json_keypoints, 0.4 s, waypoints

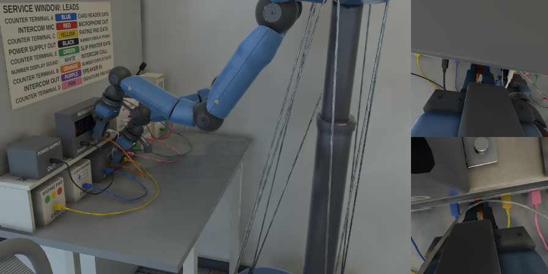R 662 45 55, 51 -2 -86, -5 -100 0, 17. L 664 159 200, 42 -2 -91, -5 -100 0, 17. Base. Camera -14 1393 655, 22 -92 -32, -97 -24 1
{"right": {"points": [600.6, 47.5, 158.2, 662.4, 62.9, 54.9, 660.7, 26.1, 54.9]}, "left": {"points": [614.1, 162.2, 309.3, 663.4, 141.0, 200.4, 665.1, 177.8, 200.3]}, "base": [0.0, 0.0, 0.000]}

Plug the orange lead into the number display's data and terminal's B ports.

{"right": {"points": [599.1, 47.5, 158.8, 661.2, 69.3, 55.5, 659.1, 20.5, 55.5]}, "left": {"points": [614.6, 162.2, 309.9, 664.4, 135.1, 201.3, 666.7, 183.9, 201.2]}, "base": [-0.1, 0.0, 0.000]}
